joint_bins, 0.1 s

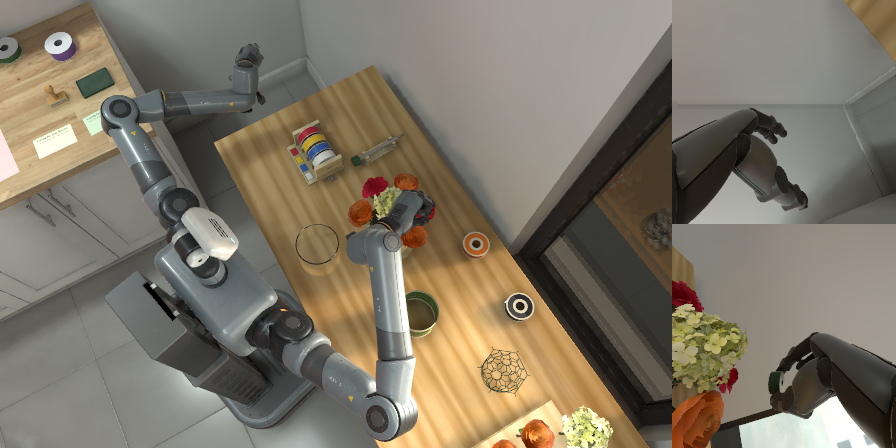R joints 66 104 -29 129 -113 62 -154, 522 -224 320, 60 -35 -72, 78 46 43, 14, tips 16 25 124, 25 66 125, 6 45 64, -13 42 57. L joints 79 104 -93 115 40 -72 46, 541 558 135, -17 68 -71, -97 -26 -1, 84, tips 17 3 124, 28 -97 125, 6 -97 124, -13 -40 67. Torso joints 580. Base. Camera 42 -502 1558, 22 30 -93, 73 -68 -4

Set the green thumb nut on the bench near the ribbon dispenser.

137 111 127 125 126 136 116 0 128 128 128 128 128 128 128 128 128 128 128 128 128 128 128 128 128 128 128 222 128 128 128 128 128 128 128 128 128 128 128 128 128 128 128 128
